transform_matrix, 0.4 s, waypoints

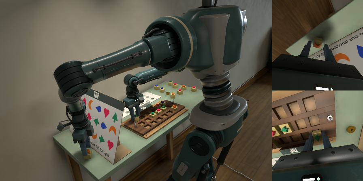R 365 115 49, -2 0 -100, 3 100 0, 28. L 347 440 45, 0 0 -100, 66 -75 0, 42. Base. Camera -374 764 628, 68 -62 -40, -70 -71 -9
right matrix: -1.000 0.026 -0.016 0.365 0.026 1.000 0.001 0.115 0.016 0.000 -1.000 0.049; gripper: 0.028
left matrix: 0.748 0.663 0.000 0.347 0.663 -0.748 0.003 0.440 0.002 -0.002 -1.000 0.045; gripper: 0.042
base: 0.000 0.000 0.000

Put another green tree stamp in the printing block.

right matrix: -1.000 0.026 -0.016 0.365 0.026 1.000 0.002 0.115 0.016 0.001 -1.000 0.037; gripper: 0.026
left matrix: 0.745 0.667 0.001 0.348 0.667 -0.745 0.002 0.439 0.002 -0.001 -1.000 0.027
base: -0.001 0.000 0.000
